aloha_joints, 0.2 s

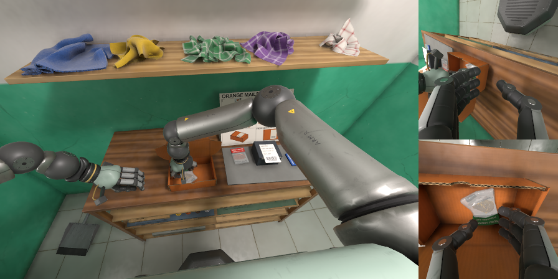R joints 90 -1 -114 85 -64 -10 78, 523 67 866, 20 3 -98, -15 99 0, 38, tips 0 -29 145, 23 27 147, 0 27 147, -23 27 147. L joints 97 78 -115 122 -47 15 51, 425 238 955, 6 -58 -81, -10 81 -58, 30, tips 0 25 145, 23 -23 146, 0 -23 147, -23 -23 146. Torso joints 784. Base. Head -7 48. Camera 134 -6 1508, 66 -8 -74, -12 -99 0
[1.692, 1.353, -2.004, 2.121, -0.814, 0.265, 0.895, 0.24, 0.000, 0.025, 0.145, 0.023, -0.023, 0.146, 0.000, -0.023, 0.147, -0.023, -0.023, 0.146, 1.568, -0.020, -1.984, 1.478, -1.112, -0.172, 1.355, 0.30, 0.000, -0.029, 0.145, 0.023, 0.027, 0.147, 0.000, 0.027, 0.147, -0.023, 0.027, 0.147, 0.784, 0.000, 0.000, 0.000, -0.118, 0.837]

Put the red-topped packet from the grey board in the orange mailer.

[1.692, 1.353, -2.004, 2.121, -0.814, 0.265, 0.896, 0.24, 0.000, 0.025, 0.145, 0.023, -0.023, 0.147, 0.000, -0.023, 0.146, -0.023, -0.023, 0.147, 1.634, 0.017, -1.926, 1.549, -1.178, -0.136, 1.384, 0.30, 0.000, -0.029, 0.145, 0.023, 0.027, 0.147, 0.000, 0.027, 0.147, -0.023, 0.027, 0.146, 0.783, 0.000, 0.000, 0.000, -0.117, 0.837]
